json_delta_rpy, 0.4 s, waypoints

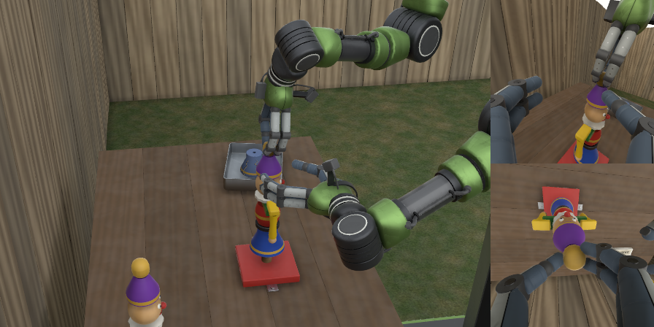R 554 1 324, 15 16 -98, -17 98 13, 19, tips 0 -18 144, 12 18 146, -12 19 146. L 549 121 327, 62 -79 0, -79 -62 0, 75, tips 0 47 145, 12 -46 147, -12 -46 147. Base. Camera 774 1148 991, -12 -84 -52, -99 14 0

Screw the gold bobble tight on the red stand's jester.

{"right": {"position": {"x": 4.2, "y": 1.4, "z": 0.0}, "rotation": {"roll": 0.4, "pitch": 0.1, "yaw": 49.4}, "grip": 0.23, "thumb": {"thumb_x": 0.0, "thumb_y": -4.2, "thumb_z": 0.2}, "index": {"index_x": 0.0, "index_y": 5.2, "index_z": 0.2}, "middle": {"middle_x": 0.0, "middle_y": 5.5, "middle_z": 0.0}}, "left": {"position": {"x": 0.1, "y": 0.0, "z": -0.1}, "grip": 0.61, "thumb": {"thumb_x": 0.0, "thumb_y": 0.7, "thumb_z": -0.1}, "index": {"index_x": 0.0, "index_y": -0.5, "index_z": -0.1}, "middle": {"middle_x": 0.0, "middle_y": -0.3, "middle_z": 0.0}}, "base": {"forward": -0.1, "left": 0.1, "turn_left": 0.0}}
